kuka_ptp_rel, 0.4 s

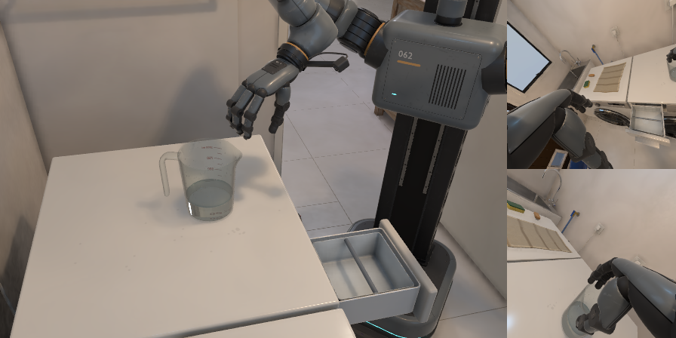R joints 122 78 -103 103 -109 68 -108, 619 -203 313, 26 -9 -96, 92 -29 27, 61, tips 16 8 123, 27 85 125, 6 85 124, -16 85 121. L joints 135 81 -83 84 -75 98 -147, 472 186 549, 0 0 -100, -100 0 0, 96, tips 17 13 122, 29 -106 123, 6 -107 125, -18 -107 121. Torso joints 526. Camera 1290 203 760, -70 -43 -57, -53 85 1

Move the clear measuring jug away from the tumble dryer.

R: PTP_REL {A1 -3.33, A2 9.01, A3 -1.31, A4 2.05, A5 -2.12, A6 -6.97, A7 -5.55}
R: GRIP(60.3)
L: PTP_REL {A1 -0.05, A2 0.06, A3 -0.01, A4 -0.02, A5 0.00, A6 -0.04, A7 -0.07}
